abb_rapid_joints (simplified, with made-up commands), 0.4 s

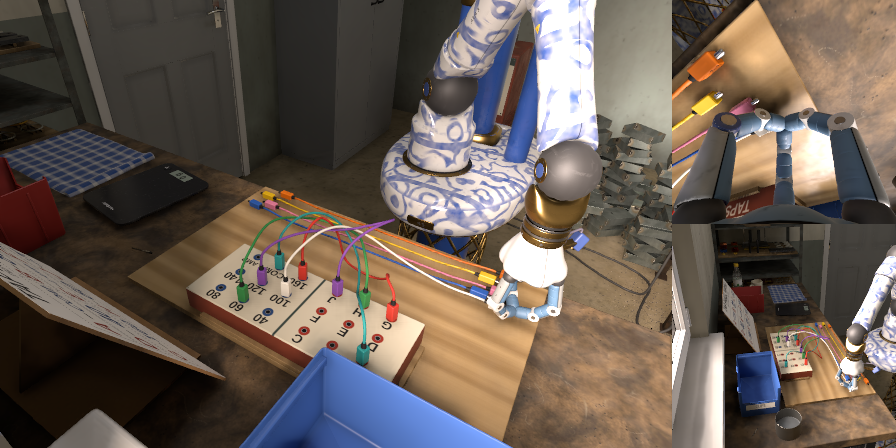R joints -43 32 -6 110 5 39 6, 407 265 23, 0 0 -100, 89 46 0, 0, tips 0 -6 134, 6 4 134, -7 4 133. Torso joints 576. Base. Camera 968 263 521, -71 -41 -58, -52 85 3
MoveAbsJ [-42.6,31.5,-6.3,110.1,5.0,38.6,5.8], v10, fine, tool0;
g_MoveTo 0.0;
Set_thumb [0.0,-6.5,133.6];
Set_index [6.5,4.1,134.0];
Set_middle [-6.8,4.2,133.3];
Set_torso [575.7];
Set_base [0.0,0.0,0.0];

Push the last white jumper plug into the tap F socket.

MoveAbsJ [-38.5,30.1,-6.4,113.0,4.9,37.3,1.6], v100, fine, tool0;
g_MoveTo 0.3;
Set_thumb [0.0,-2.0,131.4];
Set_index [1.8,1.1,130.6];
Set_middle [-3.3,1.4,130.7];
Set_base [0.1,0.2,0.0];
